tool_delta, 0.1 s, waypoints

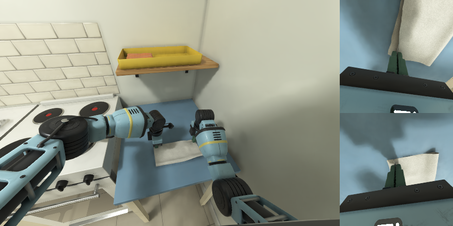R 147 570 422, -9 99 8, 24 10 -97, 2. L -79 571 383, -7 100 -1, 22 1 -97, 2. Base. Head -3 40. Camera 1401, 0 64 76, 100 0 0

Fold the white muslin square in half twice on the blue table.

R500496505497499500498 L501496505500500500498 B500500500
